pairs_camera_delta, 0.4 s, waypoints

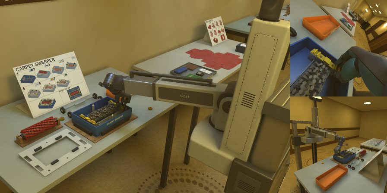R -140 55 1656, -8 88 47, 62 -33 71, 12, tips 15 34 122, 23 61 123, 6 61 121, -8 29 69, -16 30 59. Base. Camera 912, 8 -88 -48

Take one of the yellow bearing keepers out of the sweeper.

position x=+1 y=-9 z=-5 rotation rx=-0.1 ry=-0.1 rz=+0.0 grip=-12 thumb thumb_x=+1 thumb_y=+11 thumb_z=-4 index index_x=+0 index_y=-3 index_z=-1 middle middle_x=+0 middle_y=-3 middle_z=-1 ring ring_x=+0 ring_y=+0 ring_z=-5 little little_x=+0 little_y=+1 little_z=-2 | base forward=+0 left=+0 turn_left=+0.0
